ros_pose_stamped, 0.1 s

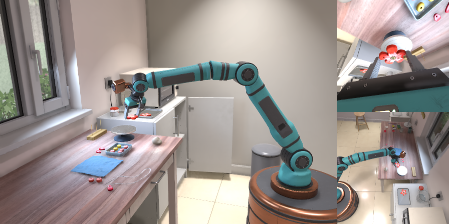R 896 -436 158, 10 -45 -88, 98 21 1, 69. Camera 1383 1061 595, -42 -87 -26, -90 44 -3
pose: {position: {x: 0.8956, y: -0.4357, z: 0.1581}, orientation: {x: 0.610, y: 0.755, z: -0.148, w: 0.189}}
gripper: {position: 0.0691}

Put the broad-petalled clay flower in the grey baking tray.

pose: {position: {x: 0.8557, y: -0.4906, z: 0.1583}, orientation: {x: 0.693, y: 0.679, z: -0.173, w: 0.169}}
gripper: {position: 0.0654}
